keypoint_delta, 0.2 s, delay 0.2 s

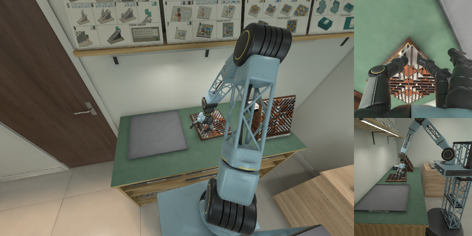R 210 823 643, 0 100 -1, -85 0 52, 21, tips 0 -24 176, 30 94 176, 0 20 178, -30 98 176. Base. Head -14 47. Camera 920, 0 73 68, 100 0 0

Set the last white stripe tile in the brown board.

R561508512489501509514501493t500508497i500500500m500489496r500500500 B500500500
